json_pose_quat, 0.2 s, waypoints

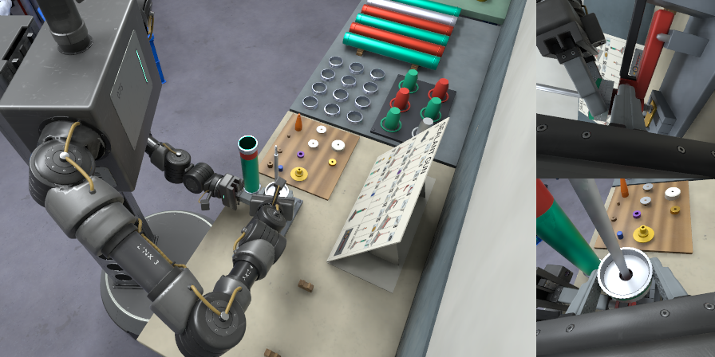R 447 -39 113, 10 81 -57, 99 -11 1, 65. L 401 -55 79, 90 -43 0, 0 0 -100, 0. Base. Camera 472 -694 1109, -4 58 -82, 100 4 -2
{"right": {"position": [0.447, -0.039, 0.113], "rotation": [0.304, -0.660, -0.592, -0.348], "gripper": 0.065}, "left": {"position": [0.401, -0.055, 0.079], "rotation": [0.378, -0.378, 0.598, -0.597], "gripper": 0.000}, "base": [0.000, 0.000, 0.000]}

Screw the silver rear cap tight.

{"right": {"position": [0.445, -0.040, 0.114], "rotation": [0.227, -0.772, -0.433, -0.405], "gripper": 0.060}, "left": {"rotation": [0.378, -0.379, 0.598, -0.597]}}
